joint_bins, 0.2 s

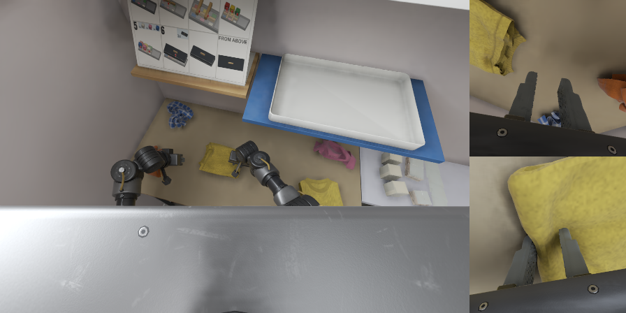R joints 14 -8 -26 63 -8 -65 46, 479 -14 778, 17 17 -97, 18 96 20, 28. L joints -2 8 9 101 -58 -65 50, 457 256 875, 41 -17 -89, 7 99 -16, 26. Torso joints 942. Base. Head 0 64. Camera 112 0 1617, 44 0 -90, 0 -100 0

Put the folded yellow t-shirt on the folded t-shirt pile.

128 128 128 127 128 128 128 58 128 128 128 128 128 128 128 61 128 128 128 128 128 128
